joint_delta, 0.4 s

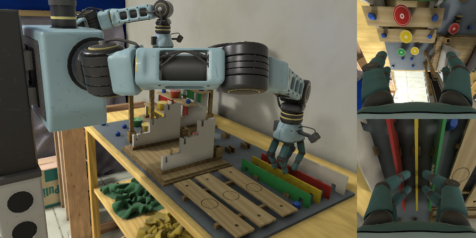R joints 98 46 -117 72 -78 72 23, 560 -336 68, 0 -1 -100, -100 1 0, 22, tips 19 -19 131, 19 19 131, -19 19 131, -19 -19 131. L joints 111 51 -95 97 -75 100 -43, 479 231 269, 0 0 -100, 0 -100 0, 112, tips 19 66 131, 19 -66 131, -19 -66 131, -19 66 131. Torso joints 674. Base. Camera -164 -862 477, 53 79 -31, 84 -55 3

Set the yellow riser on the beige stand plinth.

R470490498486495473498487t500507500i500493500m500492500r500508500 B500500500
